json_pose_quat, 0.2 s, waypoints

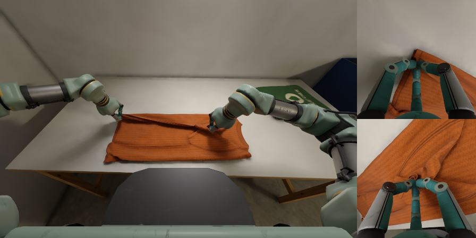R 466 -164 863, 31 15 -94, -84 -42 -35, 1, tips 0 -9 144, 7 3 144, -8 2 144. L 554 322 845, 32 0 -95, 82 -50 28, 2, tips 0 9 144, 7 -3 143, -9 -5 144. Base. Head 0 48. Camera 105 1 1320, 67 0 -75, 0 -100 0
{"right": {"position": [0.466, -0.164, 0.863], "rotation": [0.150, -0.837, 0.517, -0.094], "gripper": 0.001, "thumb": [0.000, -0.009, 0.144], "index": [0.007, 0.003, 0.144], "middle": [-0.008, 0.002, 0.144]}, "left": {"position": [0.554, 0.322, 0.845], "rotation": [0.082, 0.855, 0.491, 0.141], "gripper": 0.002, "thumb": [0.000, 0.009, 0.144], "index": [0.007, -0.003, 0.143], "middle": [-0.009, -0.005, 0.144]}, "base": [0.000, 0.000, 0.000], "head": [0.001, 0.836]}

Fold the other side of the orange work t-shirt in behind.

{"right": {"position": [0.451, -0.163, 0.852], "rotation": [0.149, -0.837, 0.518, -0.093], "gripper": 0.014, "thumb": [0.000, 0.008, 0.133], "index": [-0.016, -0.009, 0.126], "middle": [0.015, -0.009, 0.127]}, "left": {"position": [0.550, 0.322, 0.841], "rotation": [0.091, 0.853, 0.490, 0.157], "gripper": 0.011, "thumb": [0.000, -0.008, 0.133], "index": [-0.014, 0.008, 0.127], "middle": [0.014, 0.008, 0.127]}, "head": [-0.001, 0.836]}
